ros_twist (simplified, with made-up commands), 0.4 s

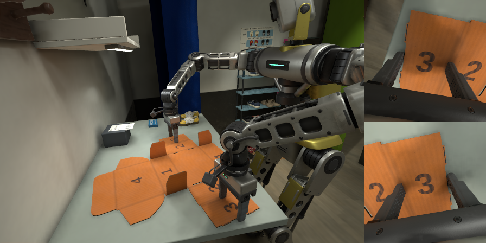R 494 -200 14, -1 4 -100, 15 -99 -4, 71. L 424 263 14, 1 -4 -100, 15 -99 4, 71. Base. Camera 617 600 412, -20 -91 -36, -97 24 -7

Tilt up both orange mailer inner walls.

right_twist: {linear: {x: 0.000, y: 0.002, z: 0.014}, angular: {x: -0.12, y: -0.03, z: 0.01}}
right_gripper: {position: 0.070}
left_twist: {linear: {x: 0.000, y: -0.003, z: 0.016}, angular: {x: 0.13, y: 0.01, z: 0.01}}
left_gripper: {position: 0.070}
cmd_vel: {linear: {x: 0.000, y: 0.000}, angular: {z: 0.000}}
